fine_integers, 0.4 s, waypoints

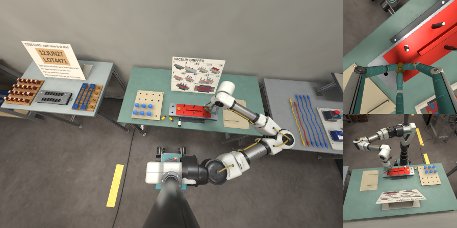R 457 -302 121, 0 0 -100, 95 31 0, 13, tips 0 -13 200, 11 7 200, -12 6 200. Base. Camera 101 -9 956, 36 1 -93, 1 -100 -1
45674,-30211,12129,-18504,-25385,-12,1338,0,-1288,19977,1129,676,19975,-1165,630,20010,0,0,0

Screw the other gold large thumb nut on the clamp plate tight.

45660,-30142,12071,-3071,-31238,-31,1280,0,-1281,19892,1098,657,19964,-1062,617,20008,-4,-3,1
